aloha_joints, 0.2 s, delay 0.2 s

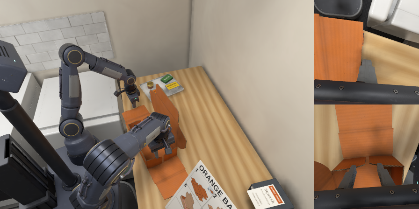R joints -14 22 10 108 -26 61 -52, 401 -113 87, 1 -1 -100, -100 -1 -1, 47. L joints -2 21 -16 109 -20 48 1, 410 305 14, -1 0 -100, 0 100 0, 0. Torso joints 500. Base. Camera 209 -587 933, 26 65 -72, 90 -43 -6
[-0.039, 0.372, -0.275, 1.910, -0.341, 0.833, 0.013, 0.00, -0.246, 0.377, 0.173, 1.880, -0.452, 1.071, -0.915, 0.42, 0.500, 0.000, 0.000, 0.000]

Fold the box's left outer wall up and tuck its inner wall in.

[-0.072, 0.355, -0.268, 1.910, -0.342, 0.860, 0.046, 0.00, -0.237, 0.398, 0.167, 1.883, -0.453, 1.055, -0.920, 0.44, 0.499, 0.000, 0.000, 0.000]
